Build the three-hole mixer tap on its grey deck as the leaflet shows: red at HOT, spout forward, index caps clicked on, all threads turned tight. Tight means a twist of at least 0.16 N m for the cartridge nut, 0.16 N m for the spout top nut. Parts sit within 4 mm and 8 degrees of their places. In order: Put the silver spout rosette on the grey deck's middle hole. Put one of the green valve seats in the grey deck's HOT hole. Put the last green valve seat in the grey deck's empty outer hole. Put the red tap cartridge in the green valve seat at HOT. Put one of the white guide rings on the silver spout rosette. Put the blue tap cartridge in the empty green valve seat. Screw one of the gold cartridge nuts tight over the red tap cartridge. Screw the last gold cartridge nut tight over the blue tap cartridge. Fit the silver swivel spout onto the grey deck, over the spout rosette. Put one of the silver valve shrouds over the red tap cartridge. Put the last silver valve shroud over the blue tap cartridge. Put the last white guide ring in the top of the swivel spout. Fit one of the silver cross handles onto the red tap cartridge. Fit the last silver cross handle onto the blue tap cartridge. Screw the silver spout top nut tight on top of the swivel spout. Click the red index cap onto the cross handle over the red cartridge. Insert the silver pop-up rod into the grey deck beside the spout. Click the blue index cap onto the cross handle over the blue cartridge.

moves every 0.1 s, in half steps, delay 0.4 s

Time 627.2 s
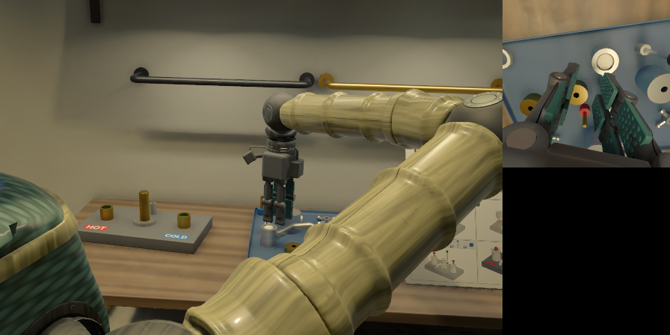C518 R521612510500600500548500588029e578541407

R533500491499502498500e513508483
R513500496
hold
hold
hold
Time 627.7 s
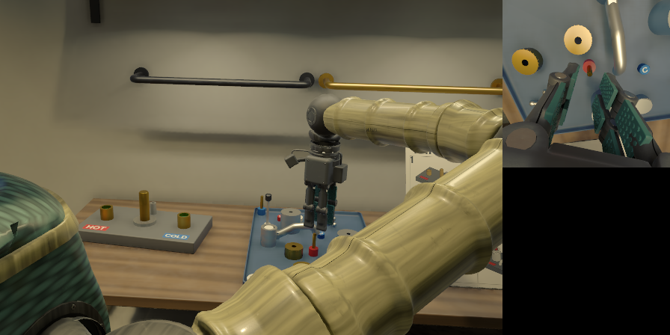C518 R542612504499600500552500585029e588543394

hold
hold
R494498502
R495498504
hold
hold
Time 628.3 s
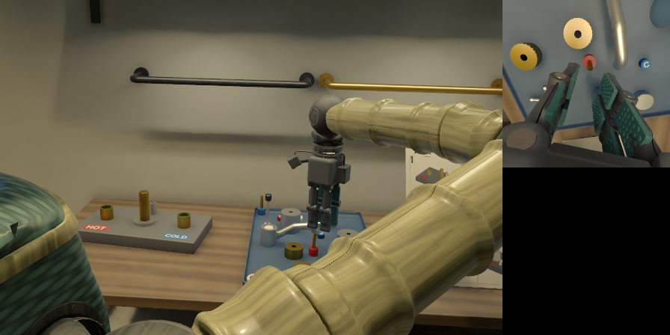C518 R543612503500600500552500585029e589544393

hold
R499512498
R499526498
R501542497
R500552500
R498554501
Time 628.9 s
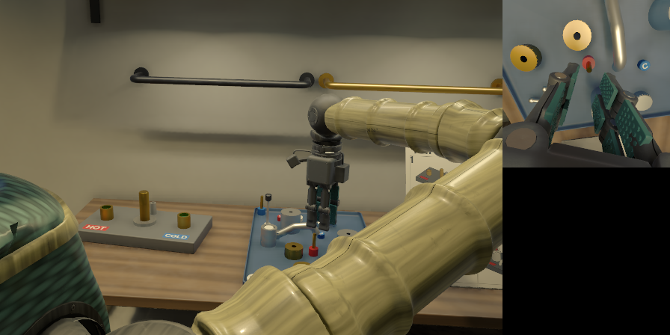C518 R542612504500600500552500585029e588543394

R498548501
R499532498
R500514500
R500504500
hold
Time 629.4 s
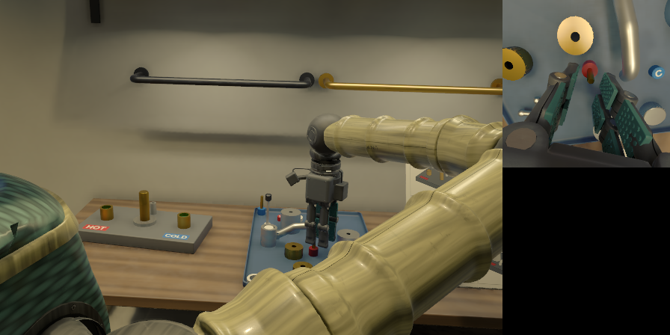C518 R542623504500600500552500585029e589548395

hold
hold
R497498499500500500471
hold
hold
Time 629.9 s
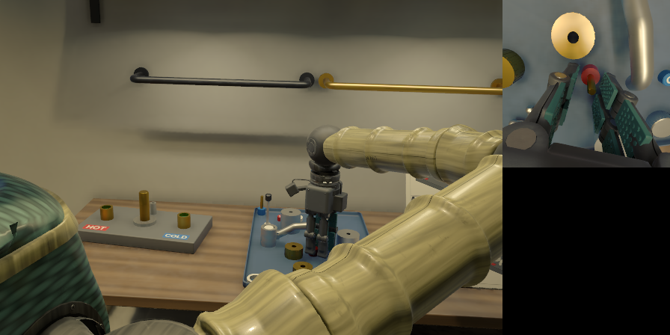C518 R543628504500600500552500585029e590550395

hold
R500492500
R500482500
R498462501
R494442502
R489430504
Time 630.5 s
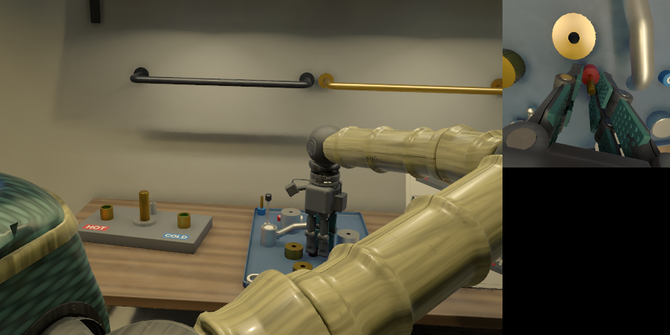C518 R542628503500600500552500585020e590549395

R484428503e492476501
R477428506
R468430506
R456432508
R445436512
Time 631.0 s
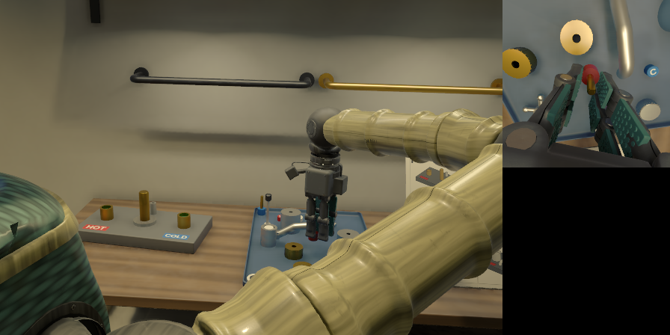C518 R541616504500600500552500585020e588544395

R435444515
R428452518
R420460520
R414470520
R408476520
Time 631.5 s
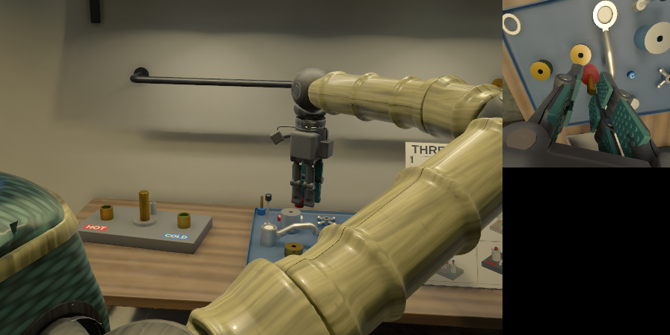C518 R532598506500600500552500585020e583536398

R406482521
R404488521
R400496523
R398500523e441500551
R396504524
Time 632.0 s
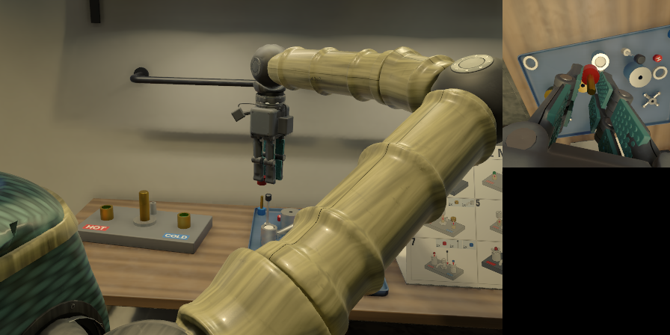C518 R510588511500600500552500585020e571529408

R396506524
R394506525
R394508525
R396508524
R398508523
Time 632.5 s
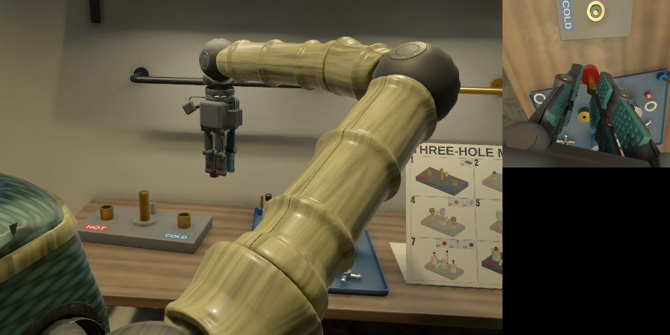C518 R483587517501600499552500585020e555527422

R396508522
R398512523
R404518521
R414528520
R422540518
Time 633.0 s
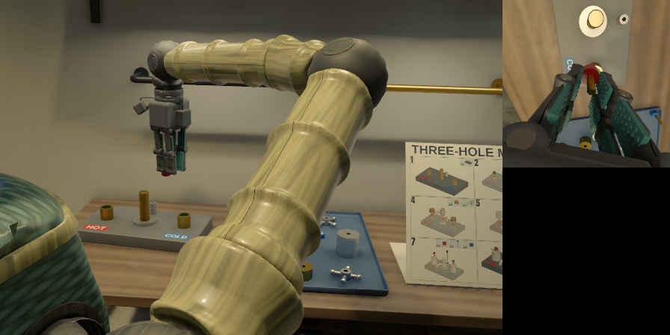C518 R454589524500600499552500585020e534527435

R437552514
R457562510
R477558506
R490544501
R497524499
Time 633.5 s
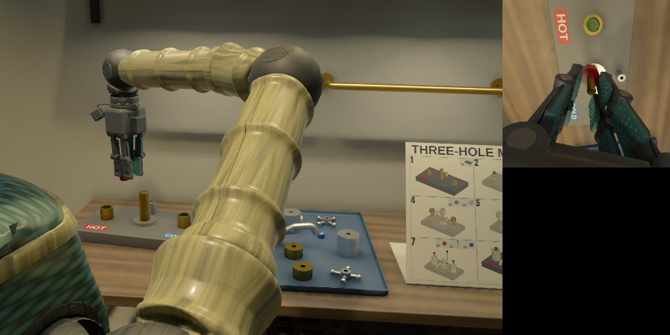C518 R429595530501600499552500585020e512531445

hold
R500500500
R502500499
hold
R497500503
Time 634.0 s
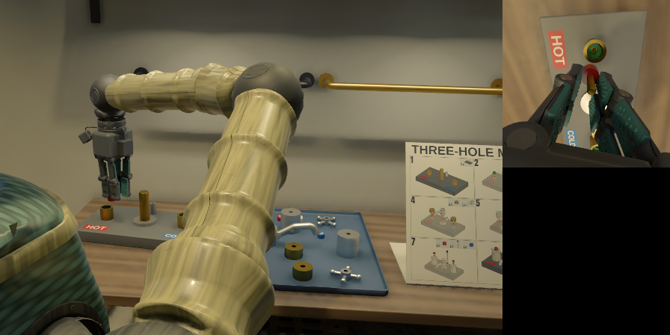C518 R422608532500600500552500585020e508538449

R486506509
R477514514
R475520515
R482520510
R491516505
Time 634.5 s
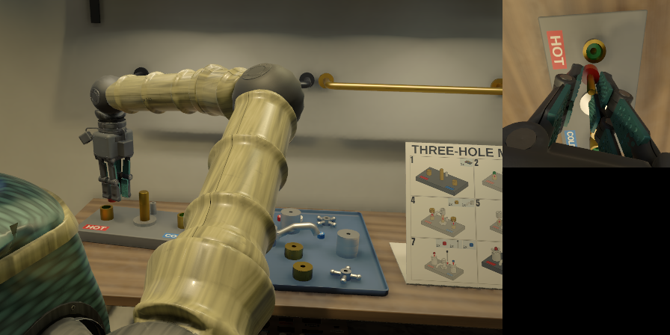C518 R422609532500600500552500585020e508538449

R498514501
R500512500
R500514500
R497518499
R497524499
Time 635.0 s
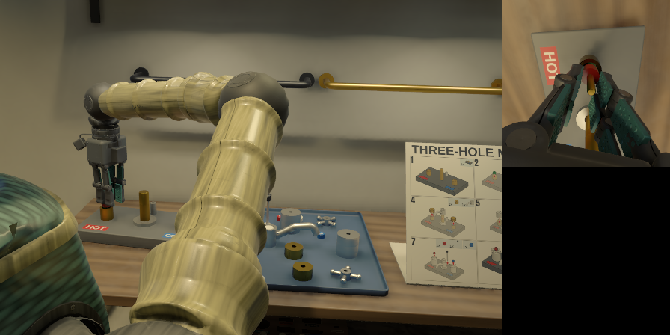C518 R418613535500600500552500585020e502541451

R500526500
R500526500
hold
R502524499
hold
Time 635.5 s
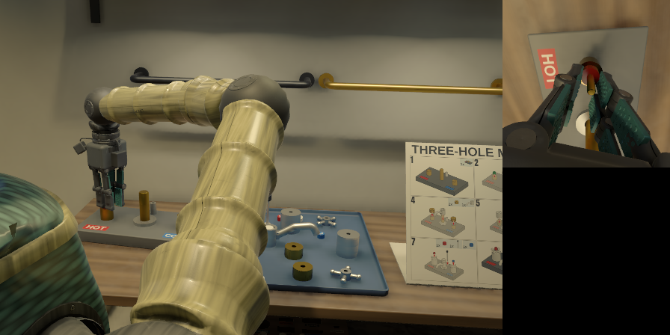C518 R418616535500600501553500585020e502543451

hold
R500514500
R500504500
R500498500
R502496499
R502496499500500500500
hold
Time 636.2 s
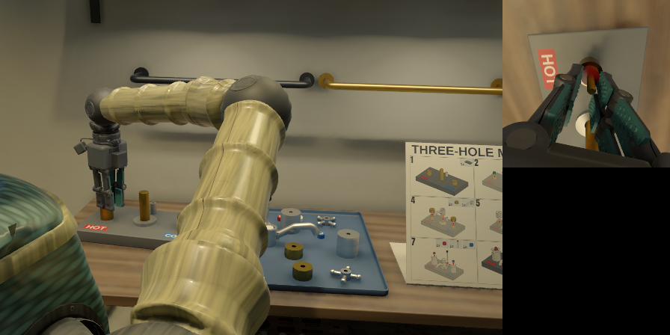C518 R418616535499600501553500585020e503543451

hold
R502496499500500500510
R502496499500500500509
hold
hold
R498494501
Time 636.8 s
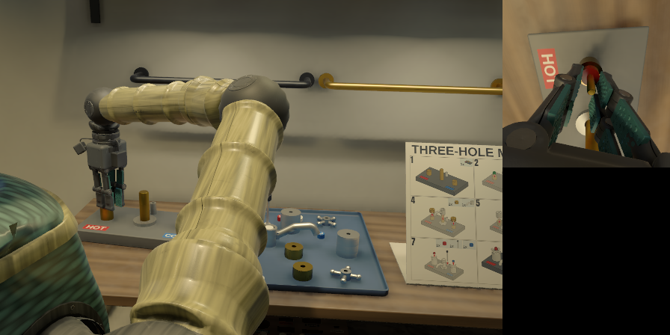C518 R418616535500600500552500585020e502543451

R497480499
R499462498
R506444500
R515434501500498500500
R524428503502496499500
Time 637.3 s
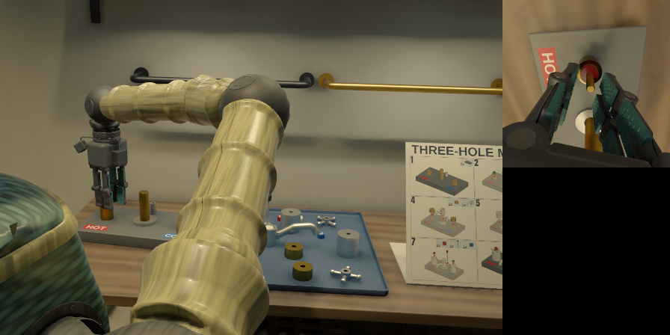C518 R418614535500600500552500585029e503542451

R537432504502496499500
R552440506504496499500
R568450507504494499503
R578460506503492497500
R585472510505490496500
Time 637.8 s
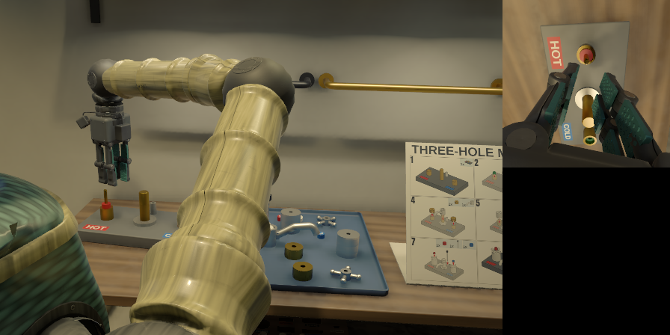C518 R422598535500600501551499586029e504535449

R594482511506490498500
R598492510506490498500
R602500510506490498500
R602508508506490498504
R602512510506490498500
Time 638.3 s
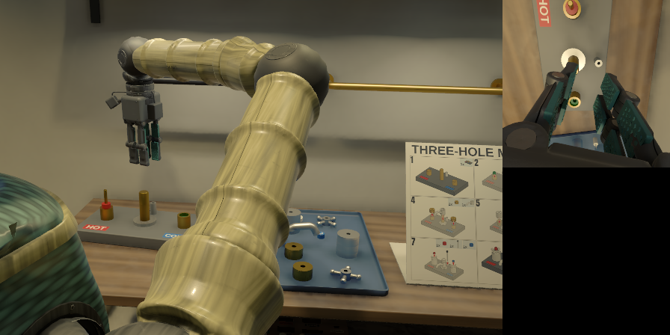C518 R442587537502600505544494589032e516529443

R605514512506488498506
R605514512506488498500
R604516510506490498500
R604516510508490497500
R604516510508490497503
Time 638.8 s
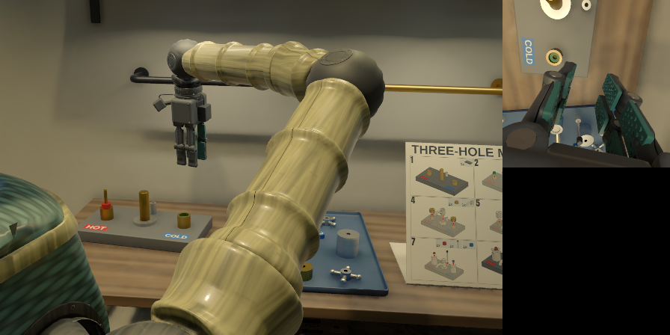C518 R470588540502599511535489593038e536531436

R604514510506490498500
R597518512504490501500
R587526515504492501500
R578536518504496499500
R564544521
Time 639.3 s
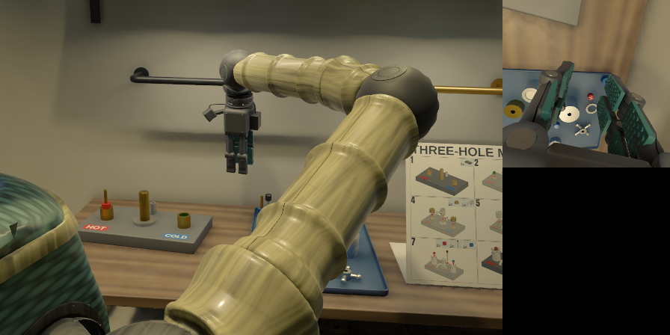C518 R499593543502598518525482595041e553535428

R552544523
R547546522
R547546522
R546544523
R539538521
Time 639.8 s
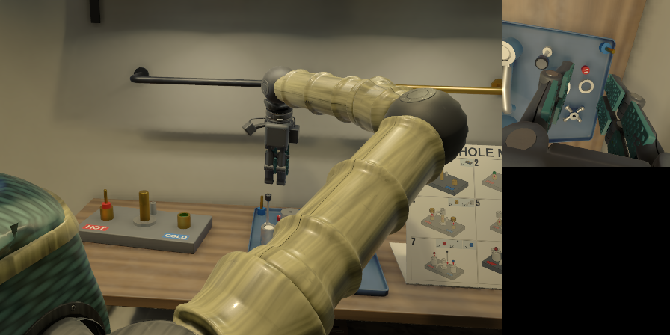C518 R521602548501598520521480596041e562542424

R528528514
R515516508
R503504503502498499500
R498500501
hold
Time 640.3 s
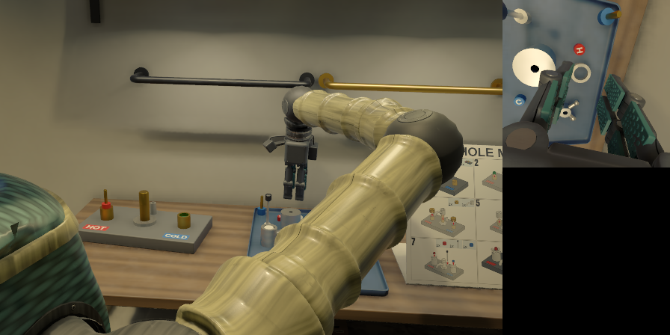C518 R533613553501598520521480596041e563551426

hold
R500498500
hold
R502498499
hold
hold
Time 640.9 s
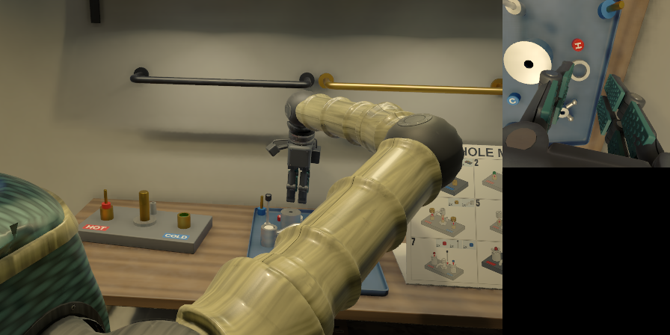C518 R534615554501598521520479596041e564552426

hold
R498506501494500500500
R496516501485500501500
R495524504477500501500
R497528505471500501500
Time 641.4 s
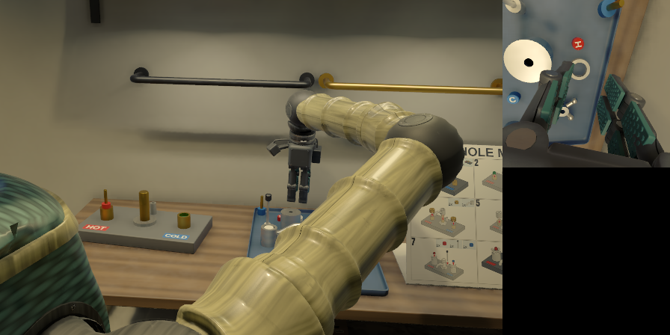C518 R534615554501598521520479596041e564552426

R497536503477500501500
R498544501489500499500
R501544497
R498536501
R496524501
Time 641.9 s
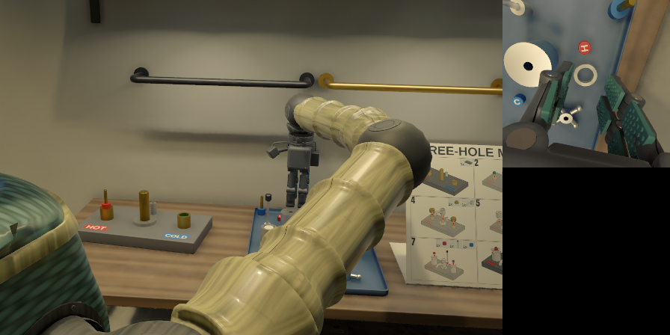C518 R534620555500600503520497598041e555556434

R496512501500500500500
R500504500
hold
R502498499
R502498499
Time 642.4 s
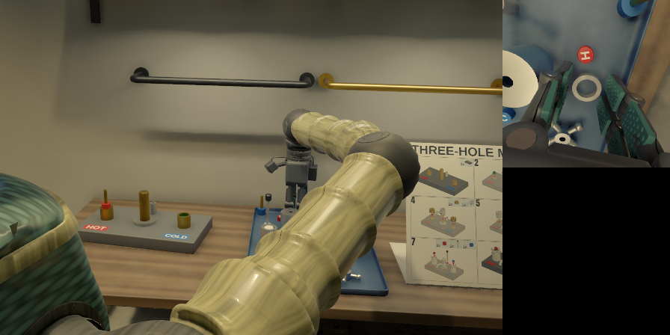C518 R533630555500600500520500598041e553562437

hold
hold
hold
R497500499
hold
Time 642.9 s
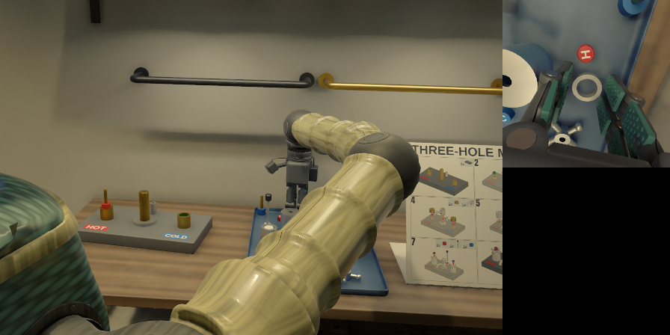C518 R534630555500600500520500598041e553562437

R500500500
hold
hold
R500500500500500500460
hold
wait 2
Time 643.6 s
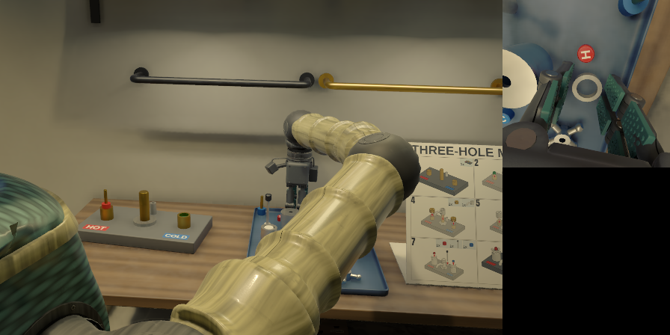C518 R534630555500600500520500598041e553562437

R498492501
R498482501
R498466501506500500500
R500450500516500499500
R502452499527500498500
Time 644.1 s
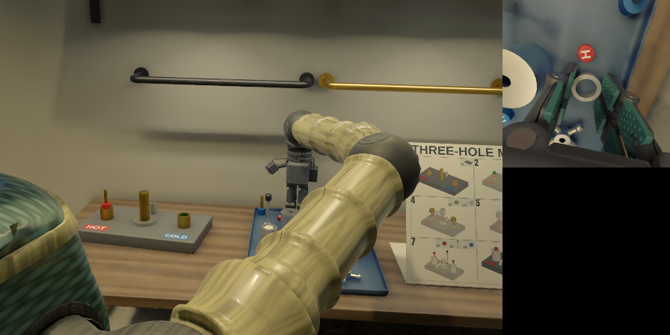C518 R534630555500600500520500598032e553562437

R499470503533502498500
R497490503535502499500
R499496504535500499500
R502488499535500499500
R500474500532502500500
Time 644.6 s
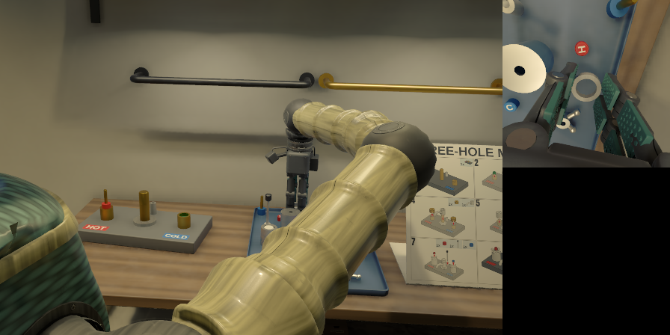C518 R534621555501599512520488597032e558556431

R482462496519500500500
R449460485502500499500
R421466478489500499500
R405472473485500501500
R401480469484498501500
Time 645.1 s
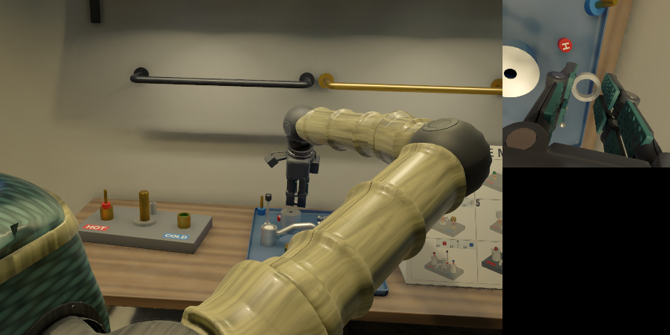C518 R534617556503590543521458588032e571552419

R402482471484498501500
R399484470482500502500
R398484471482500502500
R398484471484498501500
R398484471484498501500
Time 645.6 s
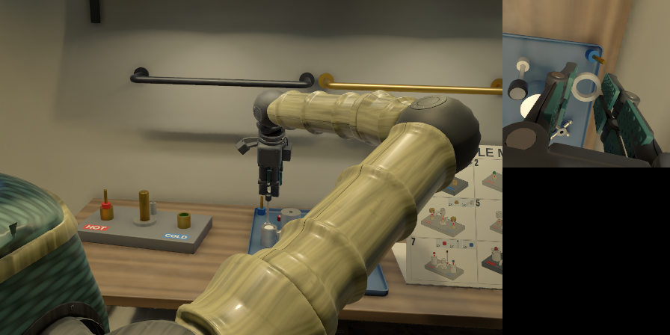C518 R513609550503593537520463591032e565544422

R399484470484500501500
R399484470484500501500
R399484470482500502500
R399484470482500502500
R406486470484500501500
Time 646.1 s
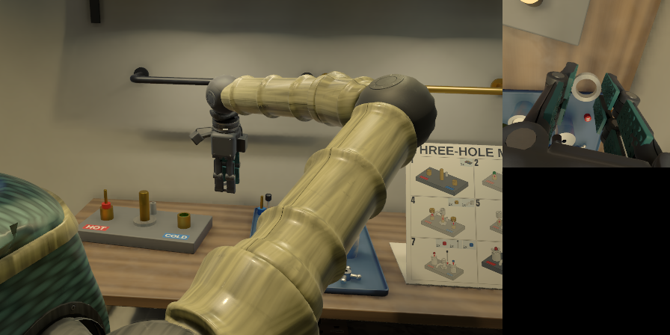C518 R486604542502598522520478596032e552538430

R413486472485500501500
R430488479490500501500
R453492486492500503500
R477496493
R491498497
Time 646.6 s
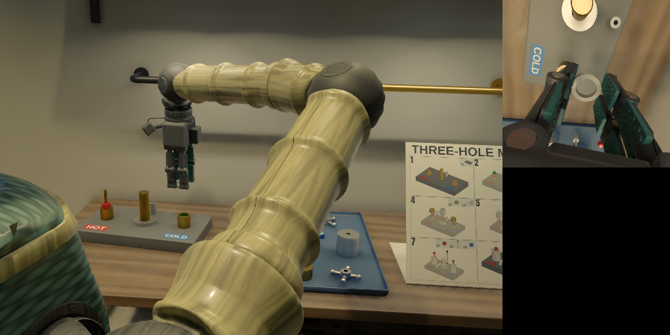C518 R459600534501600506520494598032e535535438

hold
hold
hold
hold
R488504502
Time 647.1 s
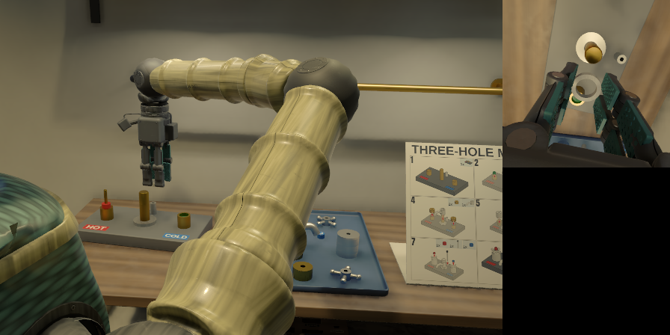C518 R447598530500600500520500598032e528534441

R474508504
R461516509499500498500
R459520509
R472520505
R490516501
R502512499
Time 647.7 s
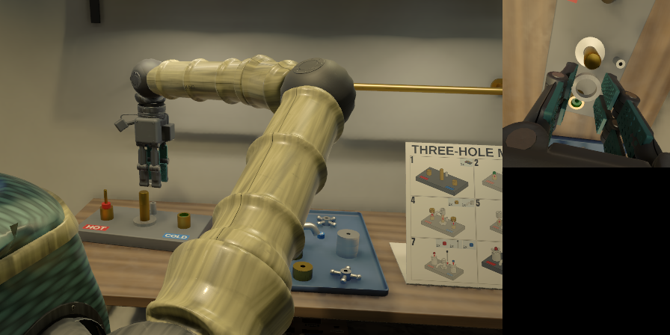C518 R445599531499600500520500598032e526535442

R502512499
R497508499
hold
hold
R502498499
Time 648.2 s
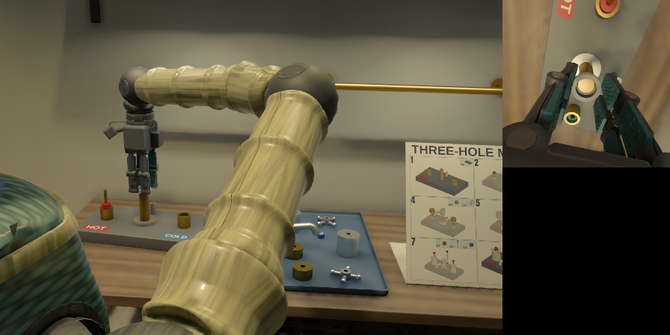C518 R439604532500600500520500598032e521537445

hold
hold
hold
hold
hold
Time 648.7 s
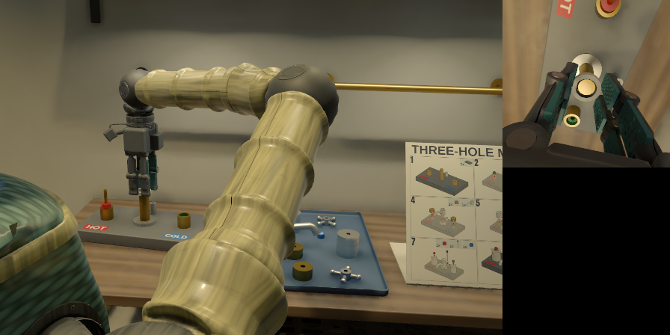C518 R439605532500600500520500598032e521538445

R500512500
R500526500
R500544500
R499552498
R499554498
R500550500
R500536500
R499520498
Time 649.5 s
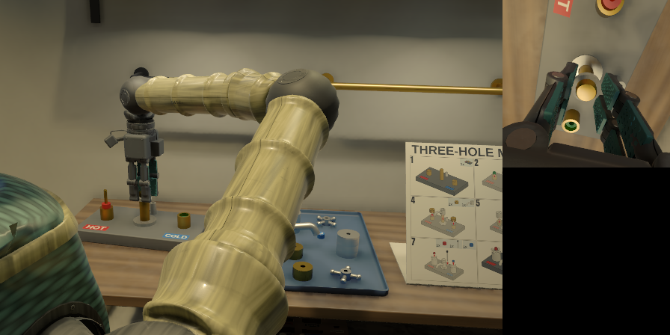C518 R439610532500600500520500598032e521540446

R499508498
hold
hold
R500500500500500500511
hold
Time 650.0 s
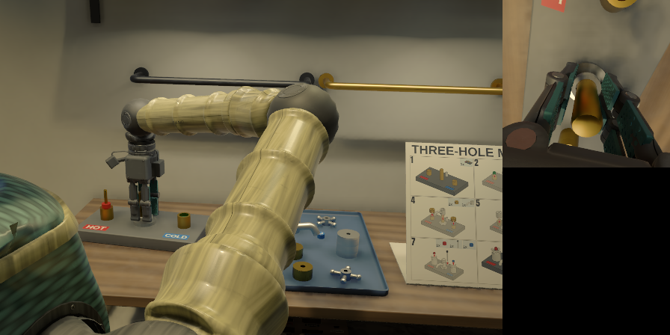C518 R439622532500600500520500598032e522545447

hold
hold
R500496500
R500486500
R500472500
